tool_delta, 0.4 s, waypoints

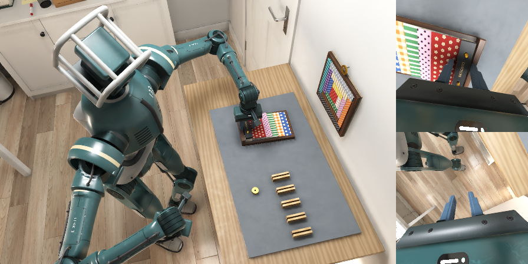R -194 1016 337, -16 96 25, 95 22 -22, 30. L 87 1167 819, -1 100 0, -99 -1 -11, 40. Base. Camera 1237, -9 82 57, 99 11 0

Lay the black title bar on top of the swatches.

R500500500 L500501495500499500506 B500500500
